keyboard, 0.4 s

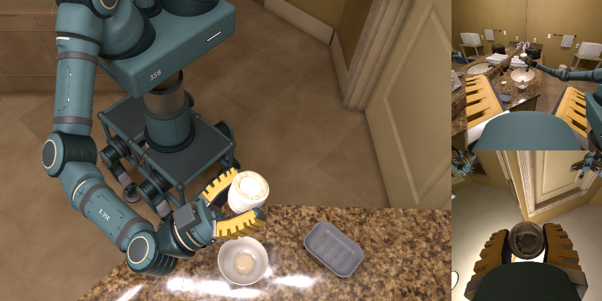R 43 564 303, 80 -54 27, -32 1 95, 49. L 308 420 739, -55 7 -83, -83 11 55, 87. Camera 890, 1 82 57, 100 -2 0

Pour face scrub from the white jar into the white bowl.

R> r13 w1 x10
